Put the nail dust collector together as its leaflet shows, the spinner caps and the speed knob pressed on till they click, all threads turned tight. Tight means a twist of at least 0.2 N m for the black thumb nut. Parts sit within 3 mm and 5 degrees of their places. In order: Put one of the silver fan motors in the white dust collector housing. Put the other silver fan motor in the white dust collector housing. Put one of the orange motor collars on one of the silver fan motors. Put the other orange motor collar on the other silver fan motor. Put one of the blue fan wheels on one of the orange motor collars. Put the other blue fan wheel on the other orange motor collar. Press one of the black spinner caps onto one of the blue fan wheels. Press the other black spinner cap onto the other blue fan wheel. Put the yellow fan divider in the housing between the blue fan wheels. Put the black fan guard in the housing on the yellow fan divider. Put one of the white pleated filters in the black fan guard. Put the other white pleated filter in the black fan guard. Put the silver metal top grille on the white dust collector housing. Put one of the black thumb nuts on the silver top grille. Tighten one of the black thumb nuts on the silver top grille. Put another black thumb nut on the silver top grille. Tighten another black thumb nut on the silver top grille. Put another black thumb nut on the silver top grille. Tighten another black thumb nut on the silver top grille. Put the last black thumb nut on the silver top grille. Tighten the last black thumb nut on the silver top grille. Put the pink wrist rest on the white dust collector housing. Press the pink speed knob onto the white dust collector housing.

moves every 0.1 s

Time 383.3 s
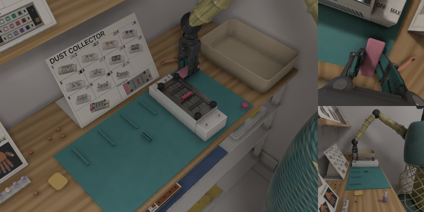C549 R531768537501600499433501574044e596617499

R500463499
R500457498e518475491
R500459497e518477491
R501467494
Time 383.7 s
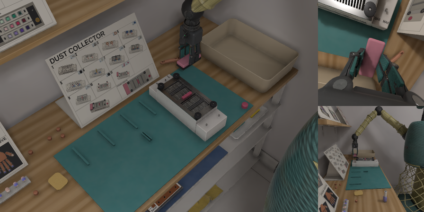C549 R531751536500600500433500574044e603607495

R504476483
R507481470
R509486457e505475479
R511491449e503475477
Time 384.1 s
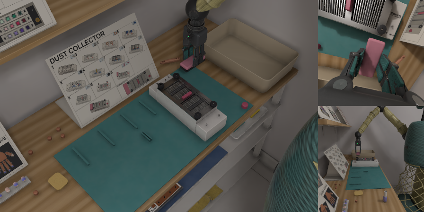C549 R534744522500600500433500574044e606597488

R513495446e499475474
R513496446499501500500e498476473
R512495446e497478472
R512495446e496479471
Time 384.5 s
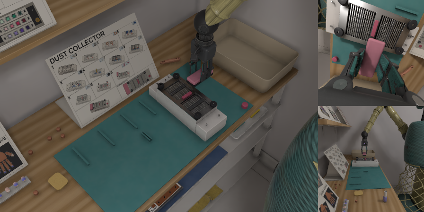C549 R540742499500600500433500575044e605586475

R512495445e495480471
R512496445e495481470
R512496446e495482469
R512496447499501500500e494484469
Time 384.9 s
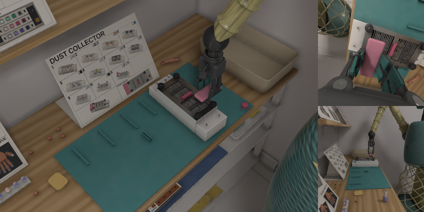C549 R546740475500600500434500575044e602577461

R511499451e492487472
R509504457e489493477
R506512471e484500486
R503519483e479507495
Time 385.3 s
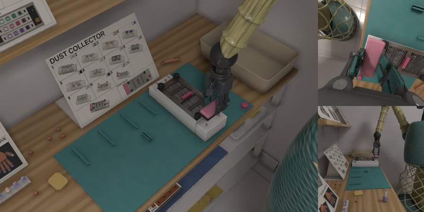C549 R549743460500600500434500575044e596574450

R500523493e476512503
R500522498500500500500e477513504
R500514500e485509503
R500506500e494504500
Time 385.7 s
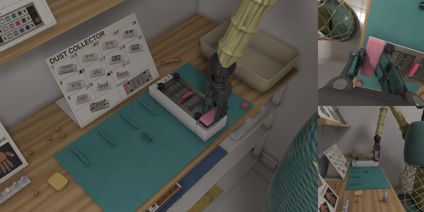C549 R549751459500600499434501575044e587578451

Re499501500
hold
hold
hold
R500502500
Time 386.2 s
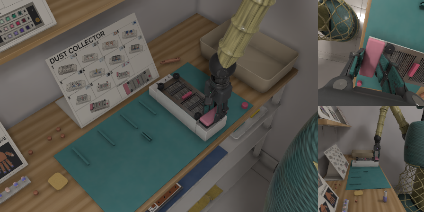C549 R549751459500600500434501575044e587579451

R501504501
R500505501
R500505500
R500506500
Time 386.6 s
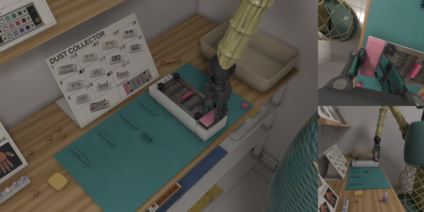C549 R550753459500600499434501575044e585580451

R500506500
R500506500
R500504500
hold
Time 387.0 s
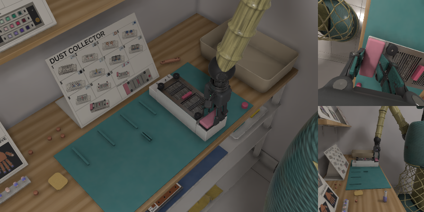C549 R550755459500600499434501575044e583582452

hold
R500501500500500500510
R500500500500500500508
R500499500
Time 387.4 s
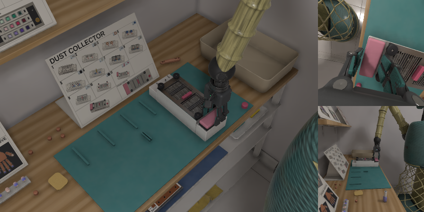C549 R550756459501600499434501575052e583582452

R500495499
R500486499
R501478501500499500500
R508479506500496500500
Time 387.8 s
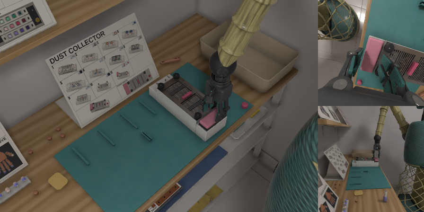C549 R550749459500600500433500574052e588578451

R515486512500492500500
R523495520500488500500e530497521
R529503526500485500500e529502528
R531507527500483500500e526506528
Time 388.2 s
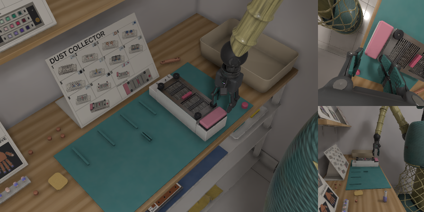C549 R561747469500600499420500560052e601576459

R530509526500482499500e523507526
R529509525501481499500e523508524
R529510525501481500500e523508523
R530510525500482500500e525509523
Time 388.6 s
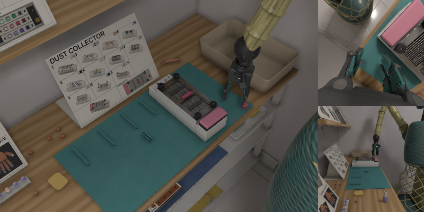C549 R573752480500600499406500535052e612580471

R530511526500482499500e526510523
R529514526501482499500e524512523
R528517524501484500500
R520521518501488500500
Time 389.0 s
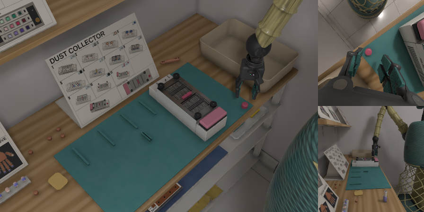C549 R586758490500600499401500511052e624586482

R511524510501493499500
R503524504501497499500
R500522500
R500513499
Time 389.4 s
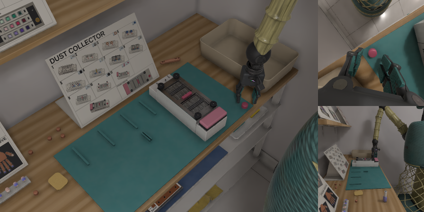C549 R588768492501600499400501507052e612592485

R500504500500500500500
hold
hold
hold
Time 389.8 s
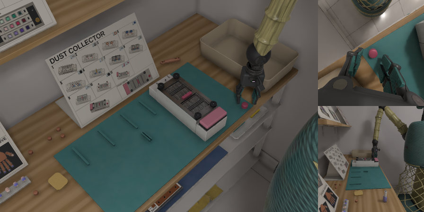C549 R587769492500600499400500507052e611593485

hold
hold
R499500500
hold
